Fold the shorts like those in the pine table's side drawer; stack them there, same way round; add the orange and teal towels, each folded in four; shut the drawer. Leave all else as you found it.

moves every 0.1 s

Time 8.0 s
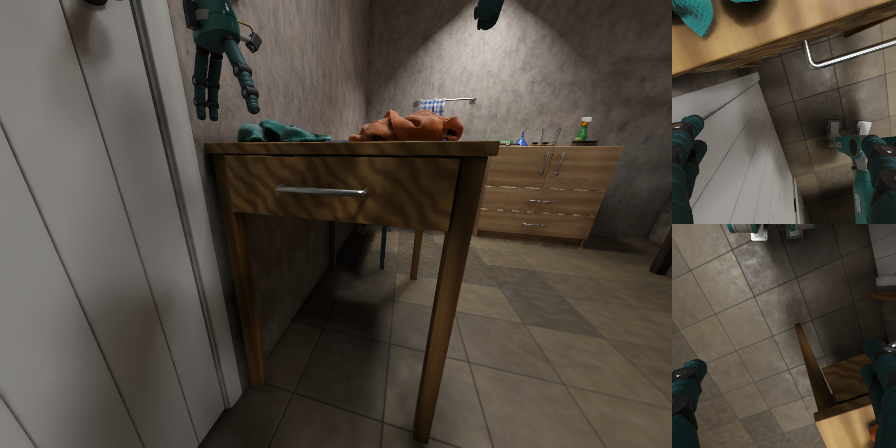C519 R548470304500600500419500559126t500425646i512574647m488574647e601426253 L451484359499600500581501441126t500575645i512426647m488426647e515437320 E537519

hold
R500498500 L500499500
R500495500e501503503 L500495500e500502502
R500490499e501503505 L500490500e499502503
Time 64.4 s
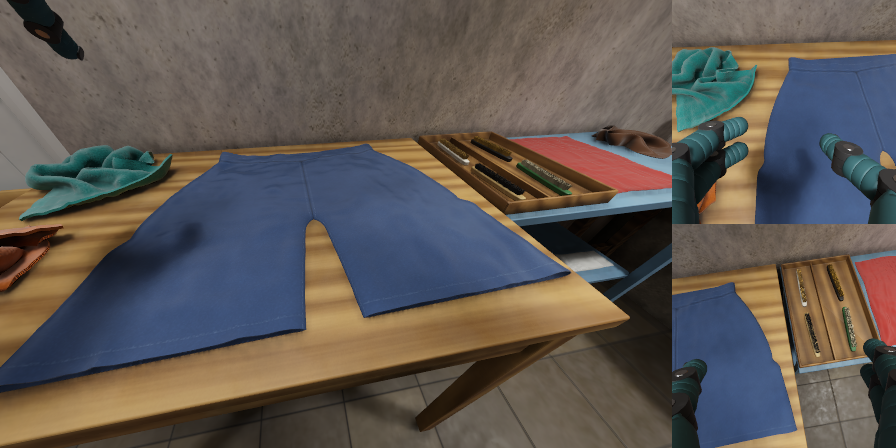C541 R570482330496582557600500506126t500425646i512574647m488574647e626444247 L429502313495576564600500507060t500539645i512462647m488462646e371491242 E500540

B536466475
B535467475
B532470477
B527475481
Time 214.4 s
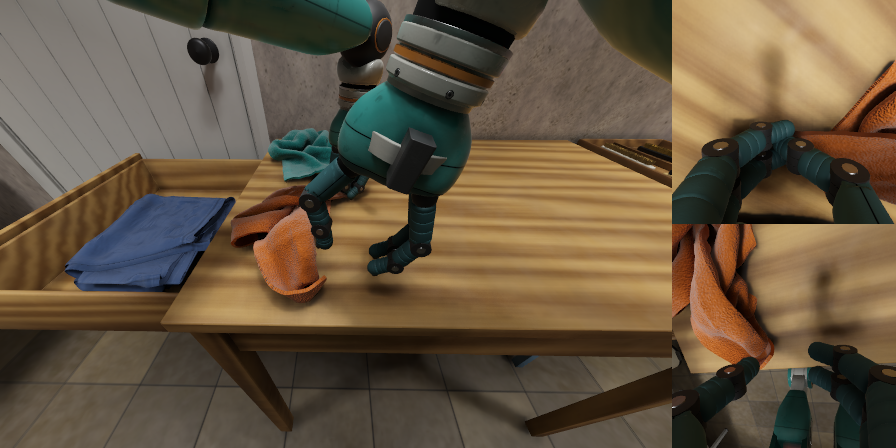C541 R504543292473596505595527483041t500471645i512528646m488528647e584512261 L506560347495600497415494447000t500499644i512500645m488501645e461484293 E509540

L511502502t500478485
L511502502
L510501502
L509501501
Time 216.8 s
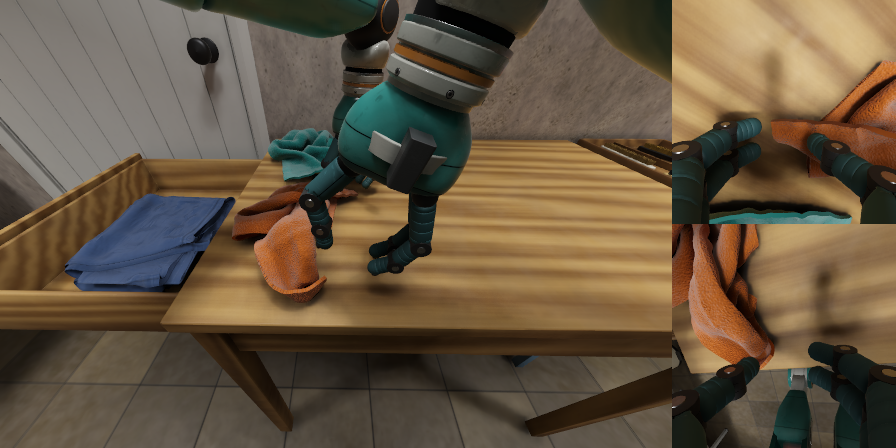C541 R504543292473596505595527483041t500471645i512528646m488528647e584512261 L507556347495600497415495447038t500528645i512473647m488473647e461482294 E509540

L500513499
L500509499
hold
hold
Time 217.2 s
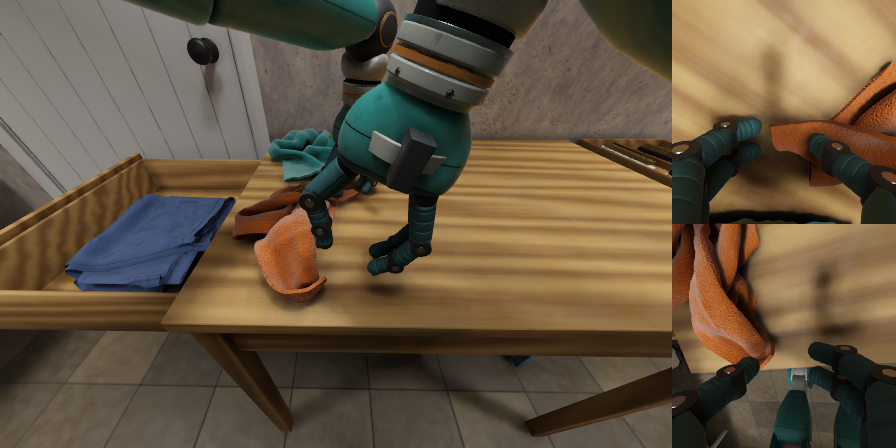C541 R504543292473596505595527483041t500471645i512528646m488528647e584512261 L507558347495600497415494447038t500528645i512473647m488473647e462484293 E509540

hold
hold
hold
Lt500500501
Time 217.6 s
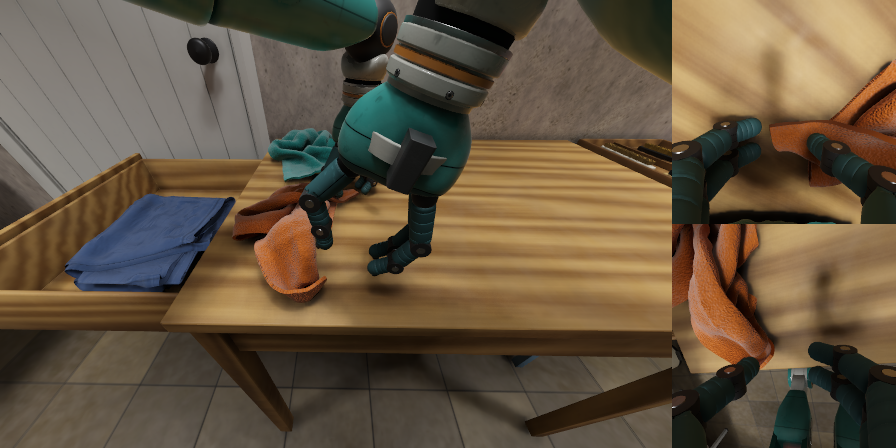C541 R504543292473596505595527483041t500471645i512528646m488528647e584512261 L507558346495600497415494447038t500528645i512473647m488473647e462484293 E509540

hold
L500503500
hold
L500502499
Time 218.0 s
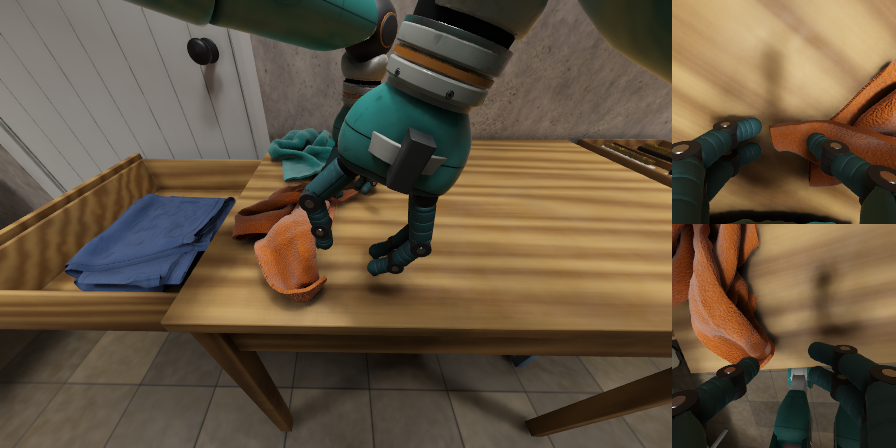C541 R504543292473596505595527483041t500471645i512528646m488528647e584512261 L507558347495600497415494447038t500528646i512473647m488473647e462484293 E509540

hold
Lt500501500
hold
hold
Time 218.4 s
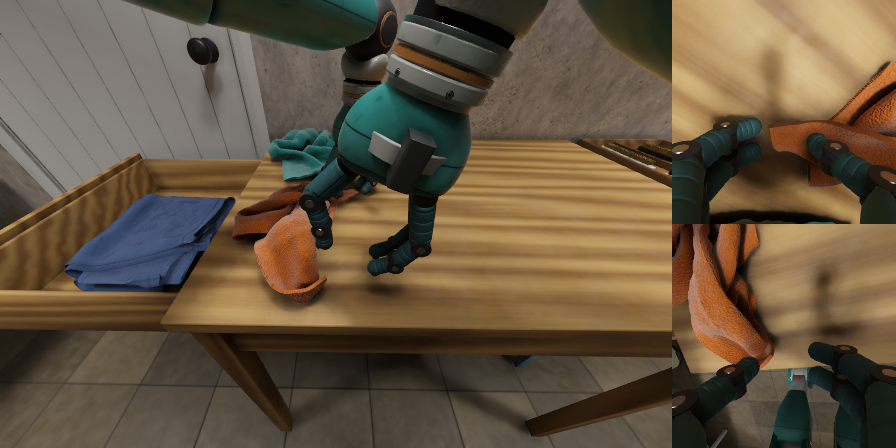C541 R504543292473596505595527483041t500471645i512528646m488528647e584512261 L507558346495600497415494447037t500528645i512473647m488473647e462484293 E509540

hold
Li500501500m500501500
Lt500496500i500505500m500505500
hold
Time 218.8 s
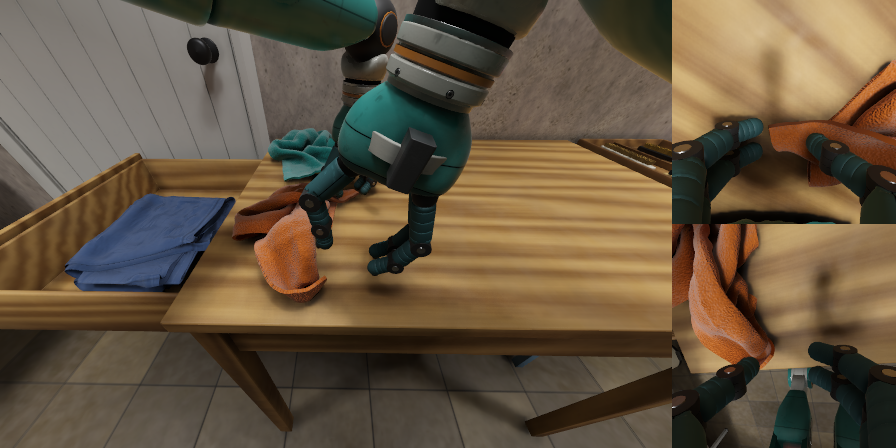C541 R504543292473596505595527483041t500471645i512528646m488528647e584512261 L507558346495600497415494447034t500527645i512476647m488475647e461484293 E509540

Lt500496500i500505500m500505500
Lt500495500i500505500m500505500
Li500505500m500505500
Lt500495500i500505500m500505500
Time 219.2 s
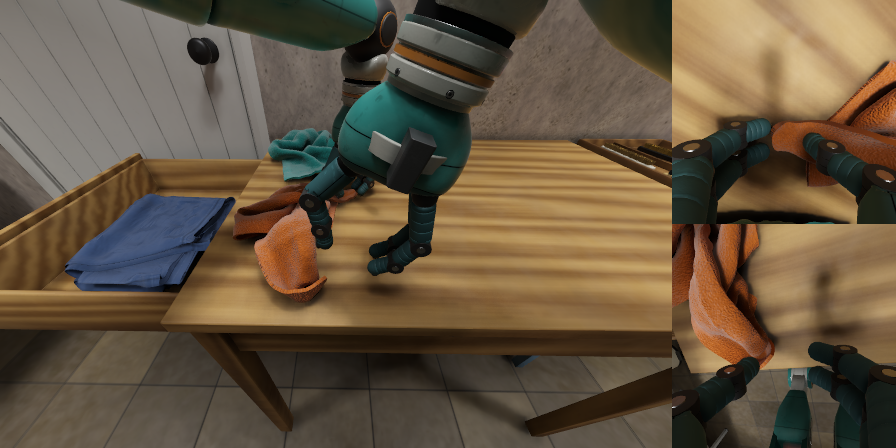C541 R504543292473596505595527483041t500471645i512528646m488528647e584512261 L507558346495600497415494447026t500524646i512482647m488481647e461484293 E509540

L501503501t500501500i500505500m500505500
Lt500501500i500505500m500505500
L501502500500500499500i500505500m500505500
Li500505500m500505500
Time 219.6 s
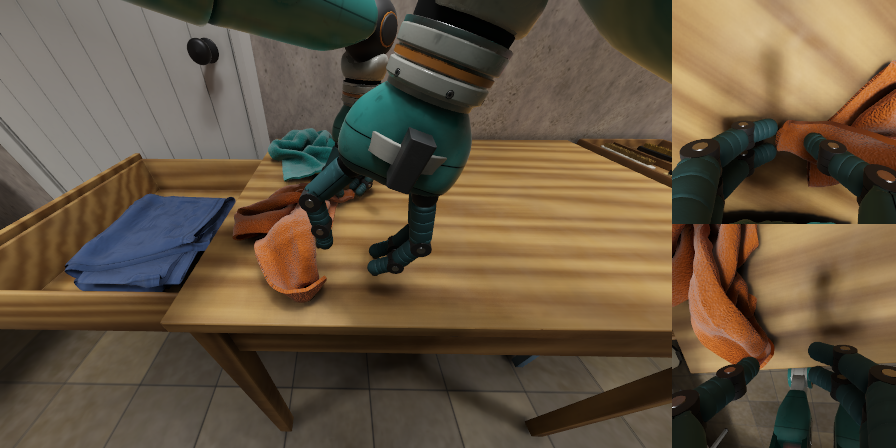C541 R504543292473596505595527483041t500471645i512528646m488528647e584512261 L507558346495600497415494447021t500525646i512487647m488487647e462484293 E509540

Li500505500m500505500
Li500505500m500505500
Li500505500m500505500
Li500506500m500506500
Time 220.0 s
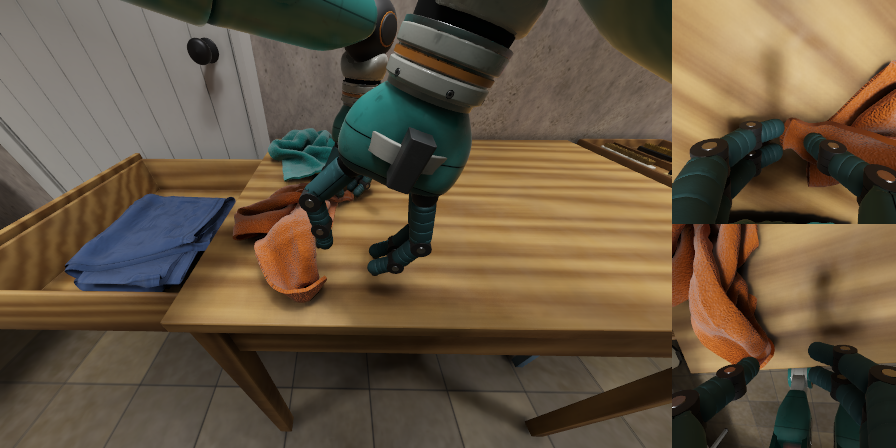C541 R504543292473596505595527483041t500471645i512528646m488528647e584512261 L507558346495600497415494447016t500525645i512493647m488492647e461484293 E509540

L500503500i500506500m500506500
Li500506500m500506500
Lt500494499i500505498m500505498
Lt500482494i500512493m500512493
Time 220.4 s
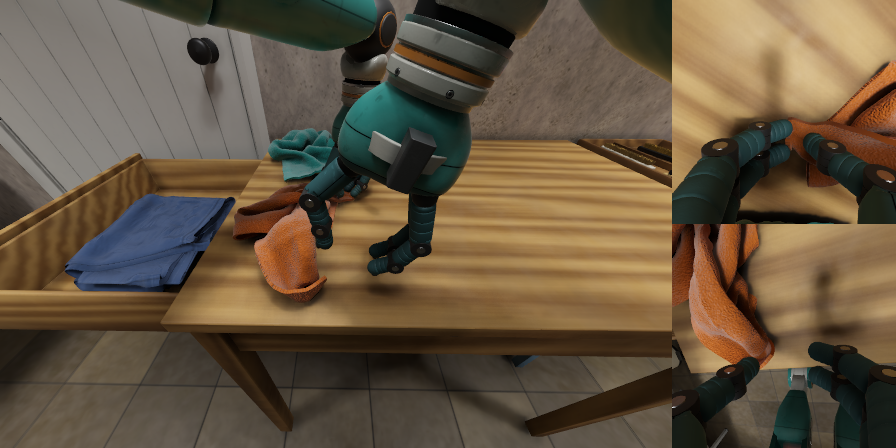C541 R504543292473596505595527483041t500471645i512528646m488528647e584512261 L507558346495600497415494447007t500524645i512500646m488499646e462484293 E509540

Lt500473489i500517489m500518489
L501502501t500475488i500516490m500517490
Lt500483492i500513493m500513493
L500501500
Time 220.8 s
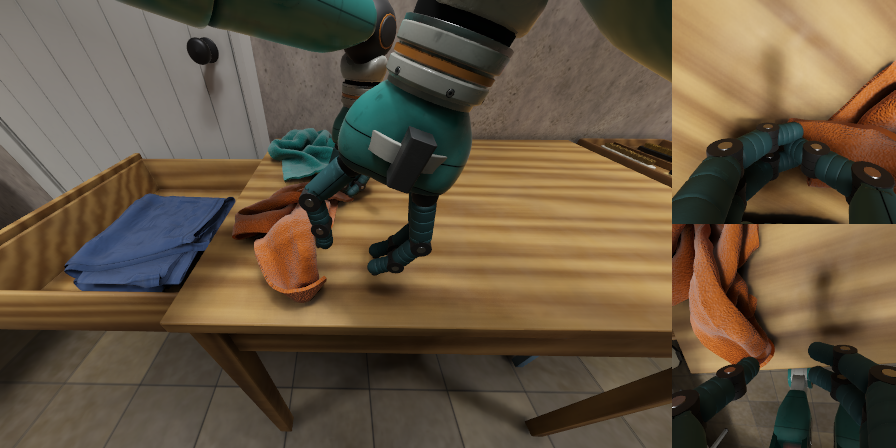C541 R504543292473596505595527483041t500471645i512528646m488528647e584512261 L507559346495600497415495447000t500508640i512507642m488508641e462484293 E509540

hold
L500503499t500486493i500512493m500511494
L500503500
L500503500
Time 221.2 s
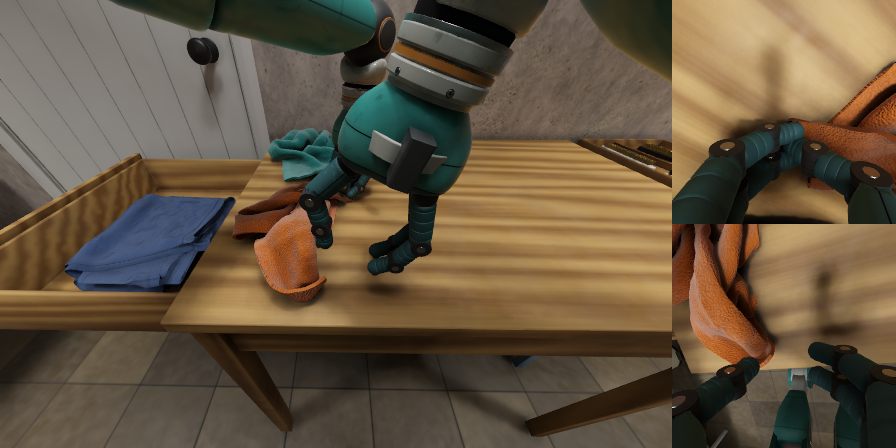C541 R504543292473596505595527483041t500471645i512528646m488528647e584512261 L507560346496600497415495447000t500508641i512508642m488509642e462485293 E509540

Lt500485493
hold
L500503500
Lt500485492
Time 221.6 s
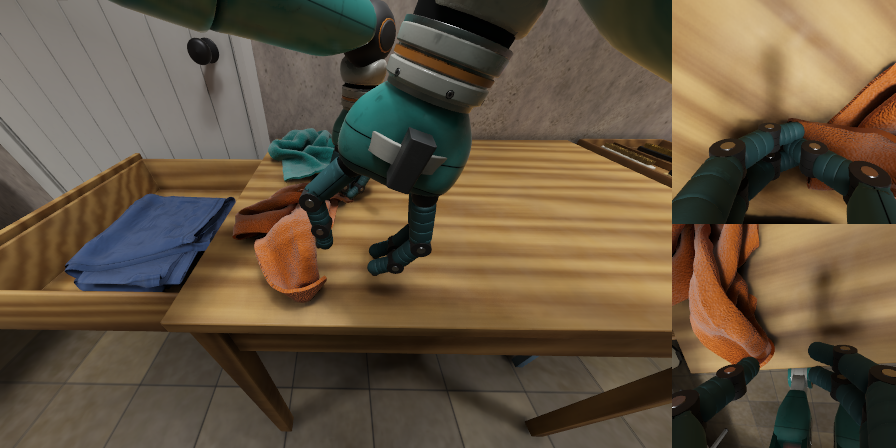C541 R504543292473596505595527483041t500471645i512528646m488528647e584512261 L507560346495600497415495447000t500508641i512508642m488509642e462485293 E509540

hold
hold
hold
hold
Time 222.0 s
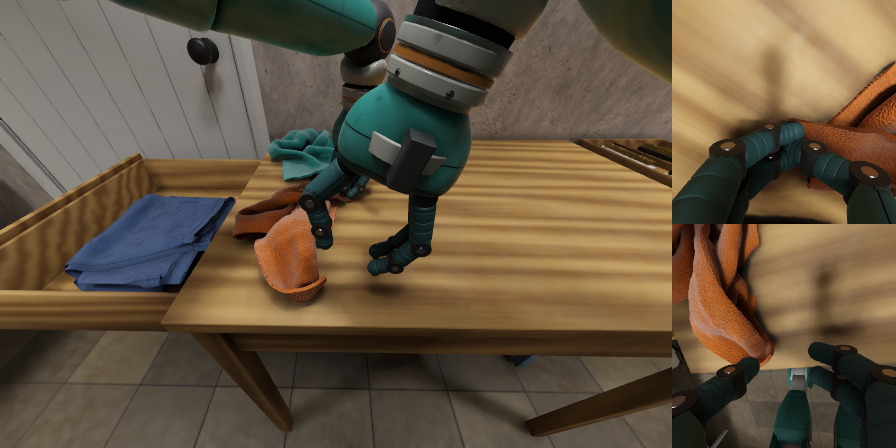C541 R504543292473596505595527483041t500471645i512528646m488528647e584512261 L507560346495600497415495447000t500508641i512508642m488509642e462485293 E509540

hold
hold
hold
R507498500502498500500
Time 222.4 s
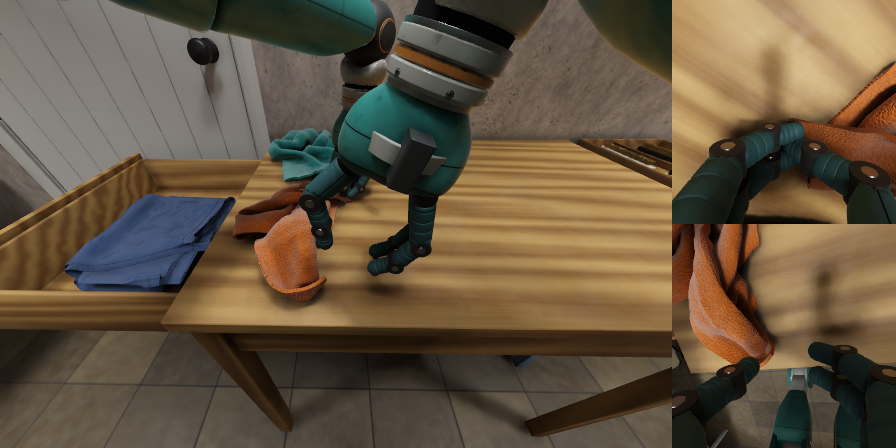C541 R504543292473596505595527484041t500471645i512528646m488528647e584512261 L507560346495600497415495447000t500508641i512508642m488509642e462485293 E509540

R515496500503495500500
R524494499504491499500
R531493499505488499500
R534492499506487499500
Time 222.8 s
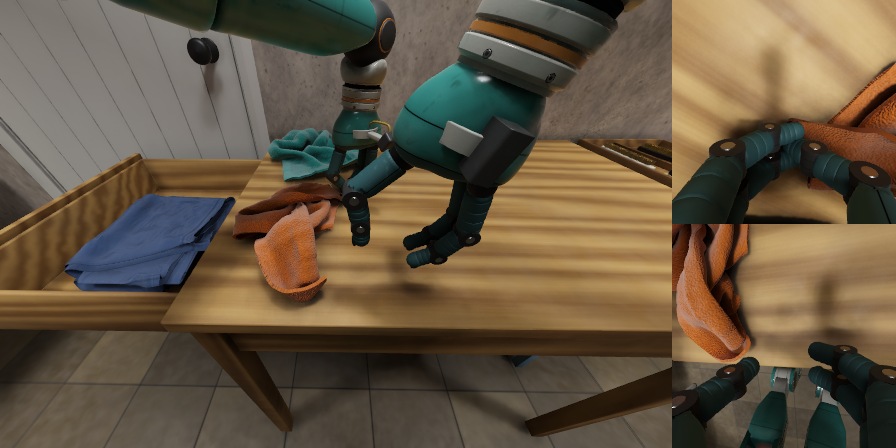C541 R515540292473596508596527499041t500471645i512528646m488528647e593510258 L507560346495600497415495447000t500508641i512508642m488509642e462485293 E509540

R534492499506488499500
R534492498506488499500
R534492499506488498500
R534492499506487498500
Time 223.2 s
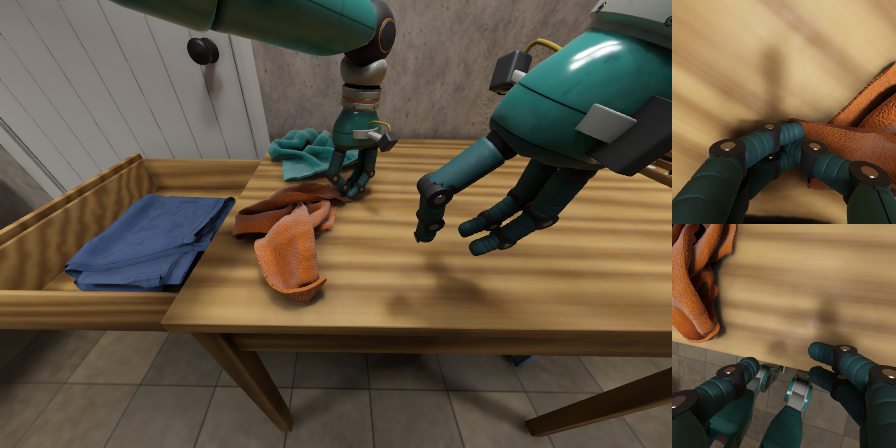C541 R530536292473596512595524519041t500471645i512528646m488528647e606505251 L507560347495600497415495447000t500508641i512508642m488509642e462485293 E509540

R534492499505487499500
R534492499505488499500
R534492499506488499500
R534492499506487499500
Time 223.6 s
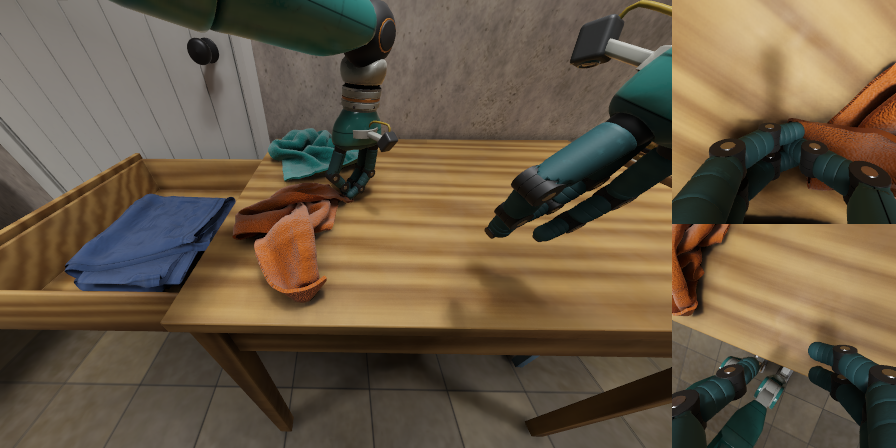C541 R544533291472595515590521539041t500471645i512528646m488528647e618500241 L507560346495600497415495447000t500508641i512508642m488509642e462485293 E509540

R533493499506488499500
R527494499505490499500
R519495499503493499500
R509497500501496499500
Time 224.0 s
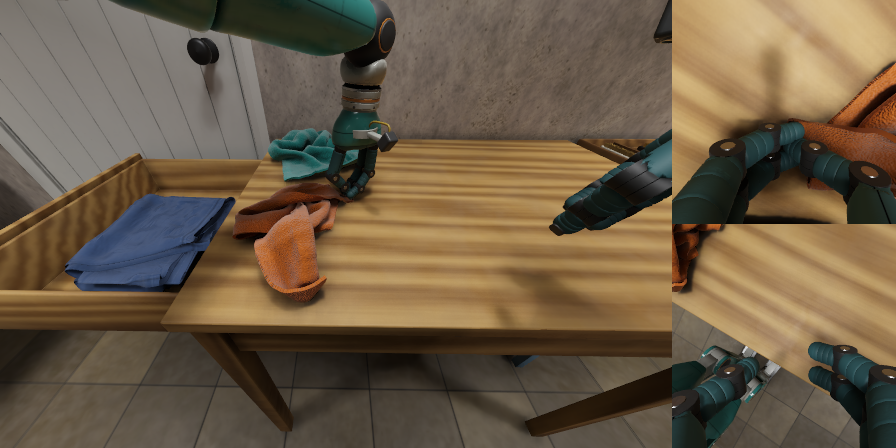C541 R555530291470594518584517551041t500471645i512528646m488528647e626494232 L507560347495600497415495447000t500508641i512508642m488509642e462485293 E509540

R503500501
hold
hold
L501502499
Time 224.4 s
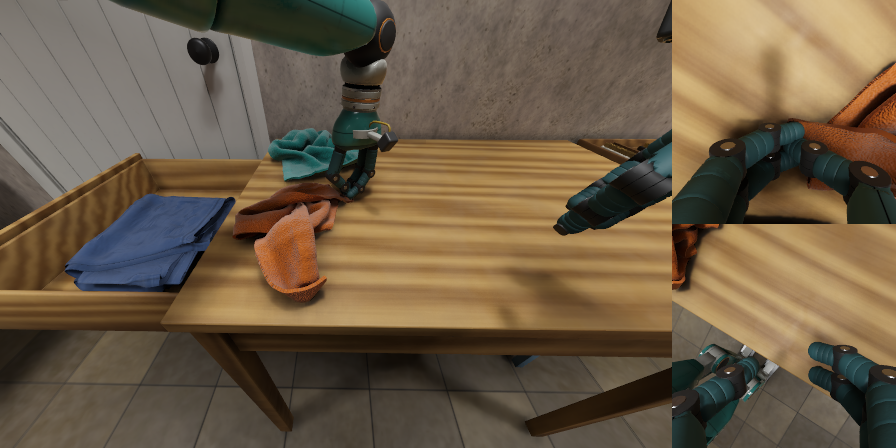C541 R555530291471594517584517552041t500471645i512528646m488528647e626494232 L507560346495600497415495447000t500508641i512508642m488509642e462485293 E509540

L504502498
L507502496
L509502495
L510502495
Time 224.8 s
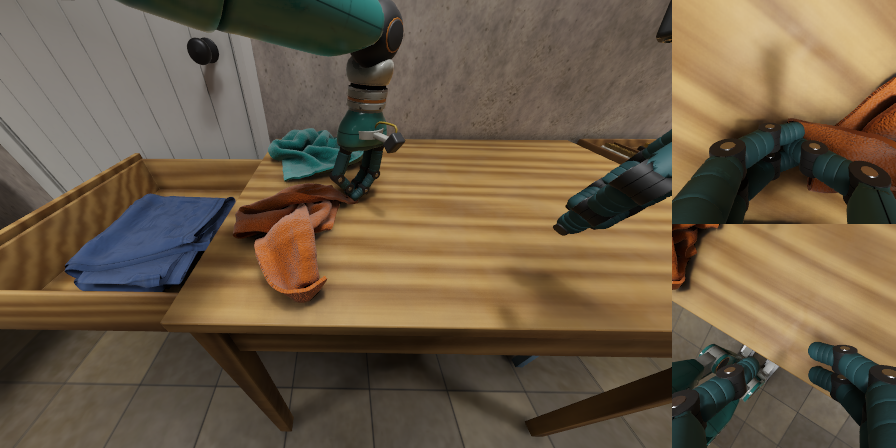C541 R555530291471594517584517552041t500471645i512528646m488528647e626494232 L509560345495600497415495447000t500508641i512508642m488509642e463485292 E509540

L510502495
L509502495
L509502495
L510503495
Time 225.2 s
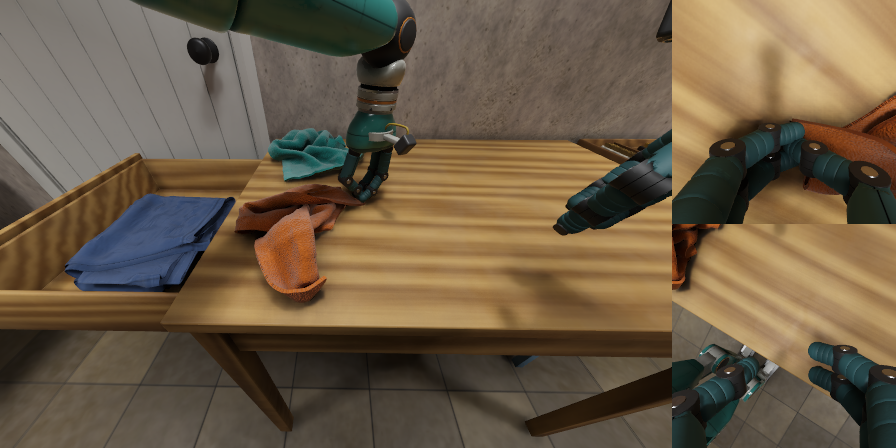C541 R555530291471594517584517552041t500471645i512528646m488528647e626494232 L513560343495600497415495447000t500508641i512508642m488509642e466485291 E509540

L510502495
L509502496
L509503495
L510502495
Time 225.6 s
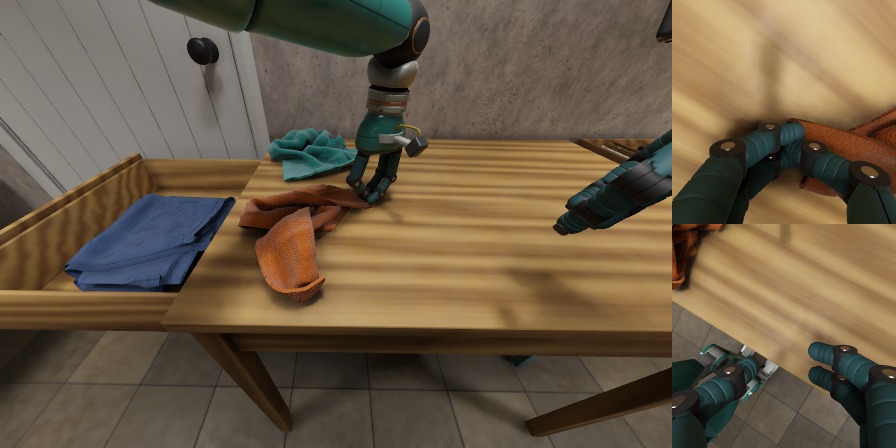C541 R555530291471594517584517552041t500471645i512528646m488528647e626494232 L517560342495600497415495447000t500508641i512508642m488509642e469485290 E509540

L510502495
L510503495
hold
hold
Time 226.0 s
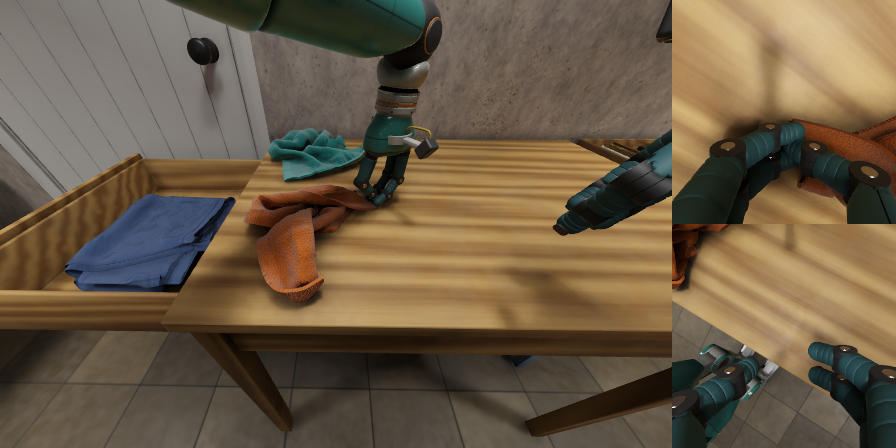C541 R555530291471594517584517552041t500471645i512528646m488528647e626494232 L519560340495600497415494447000t500508641i512508642m488509642e472485289 E509540

hold
hold
L501497500t500488494i500507496m500506496
L501493499t500502500i500489502m500488502
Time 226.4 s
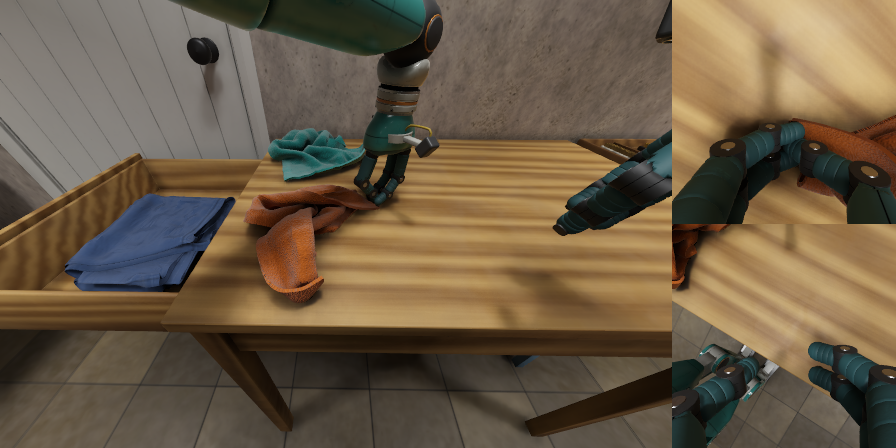C541 R555530291471594517584517552041t500471645i512528646m488528647e626494232 L519559340495600497415494447000t500508641i512507642m488508642e472485289 E509540

L501489499500499500500t500518504i500475504m500472504
L500486500500496500500t500524505i500470504m500468504
L499488500501488499500
L498493500501480499500i500481501m500482501
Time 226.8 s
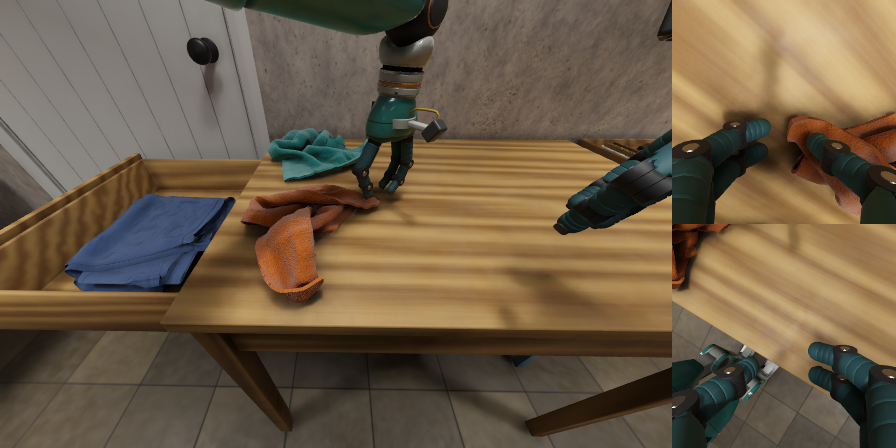C541 R555530291471594517584517552041t500471645i512528646m488528647e626494232 L519554340496600498422496437035t500530646i512479646m488477646e468483291 E509540

L497497500501477499500
L498498500501476499500
L497498500501476499500m500498500
L498498500501476500500
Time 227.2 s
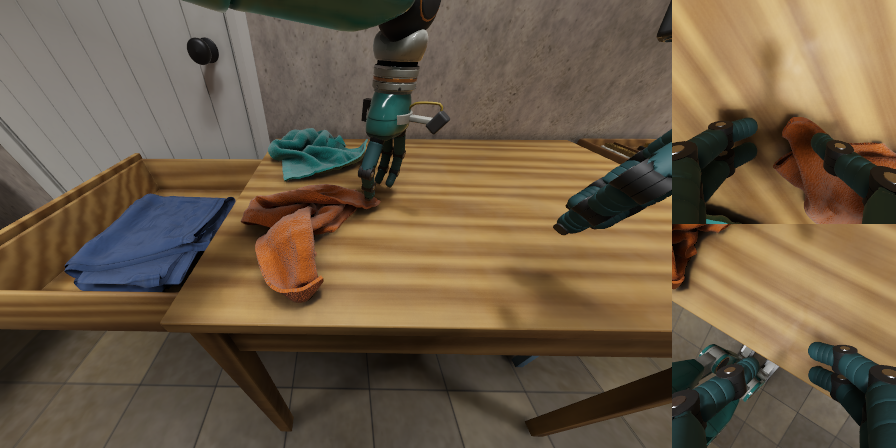C541 R555530291471594517584517552041t500471645i512528646m488528647e626494232 L518553340498600498449497414045t500532646i512470646m488470647e464483292 E509540

L497498500501476500500
L498498499500476499500
L498498499501476499500e492498503
L497498500501476499500
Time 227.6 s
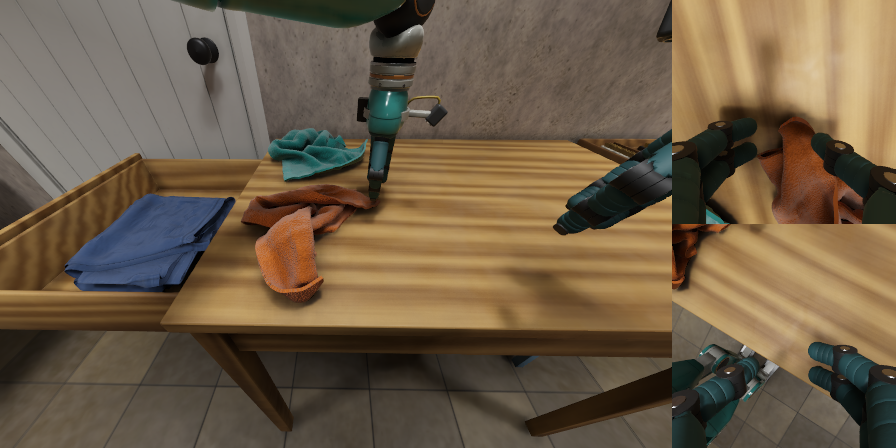C541 R555530291471594517584517552041t500471645i512528646m488528647e626494232 L517552340499600499483499402045t500532646i512470646m488470647e461483293 E509540

L497498500501476499500
L498499500501477499500
L499498500501481500500
L499498500500486500500
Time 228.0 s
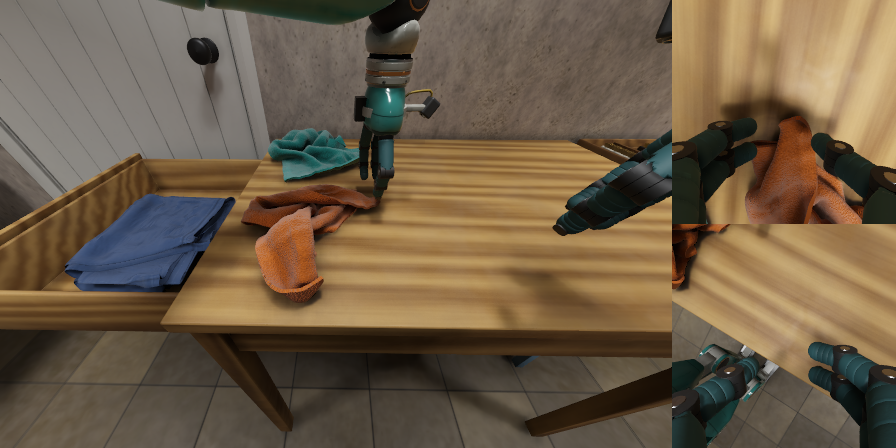C541 R555530291471594517584517552041t500471645i512528646m488528647e626494232 L517551340500600500513500401045t500532646i512470646m488470647e458483294 E509540

L499500500500493500500
L499501500500498500500
hold
hold
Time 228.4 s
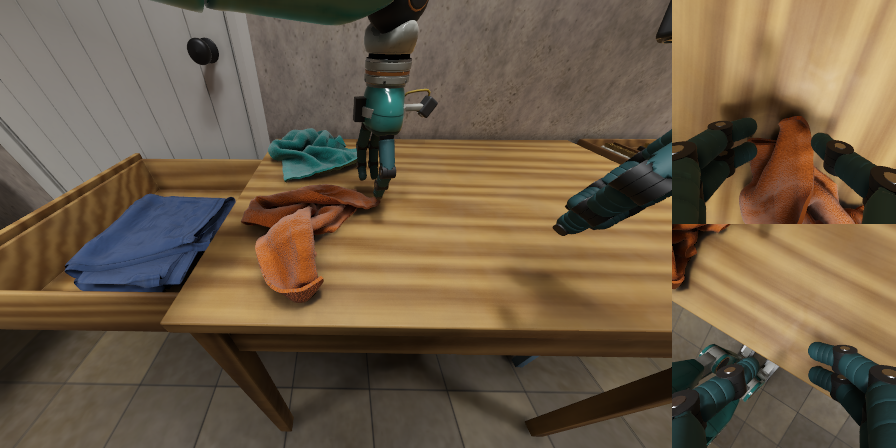C541 R555530291471594517584517552041t500471645i512528646m488528647e626494232 L516551340500600500518500402045t500532646i512470646m488470647e458484294 E509540

L500501499500504500500
L500502498500507500500
L499503496500511500500
L499503495500515500500
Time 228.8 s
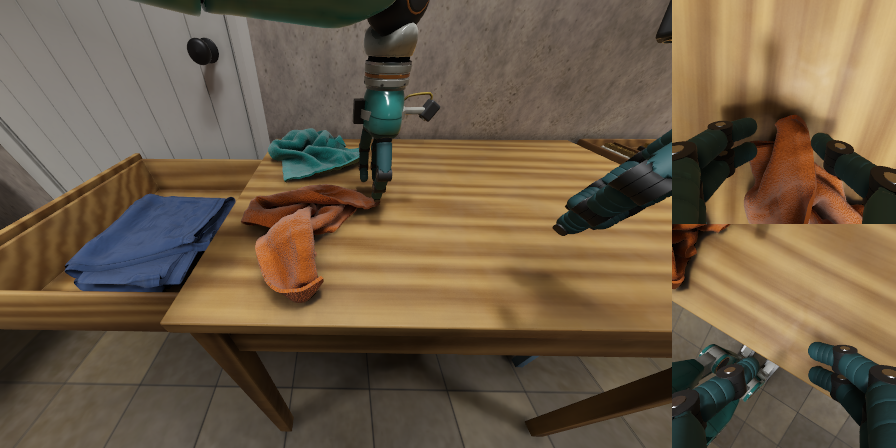C541 R555530291471594517584517552041t500471645i512528646m488528647e626494232 L516552339500600500505500400045t500532646i512470646m488470647e457484294 E509540

L498504495500517500500
L498504495500517500500
L498504495500516500500
L499504495500516500500
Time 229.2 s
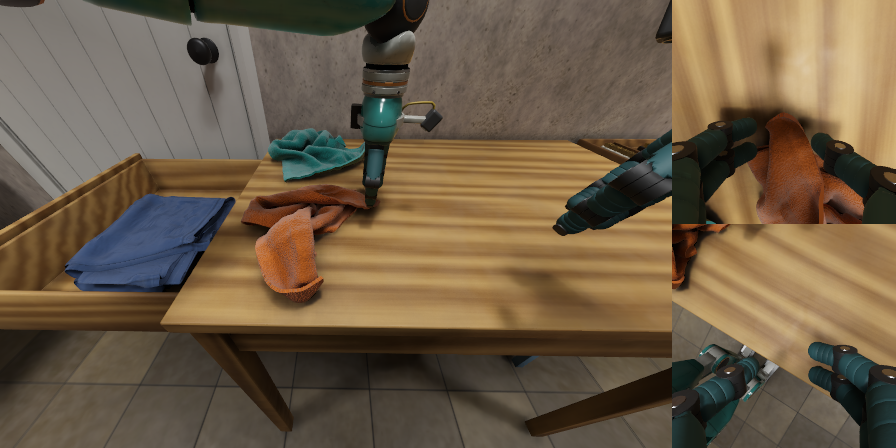C541 R555530291471594517584517552041t500471645i512528646m488528647e626494232 L515553337500600500480500402045t500532646i512470646m488470647e454485294 E509540

L499506495500517500500
L499509495500516500500
L499513497500509500500e500503500
L499515499500503500500
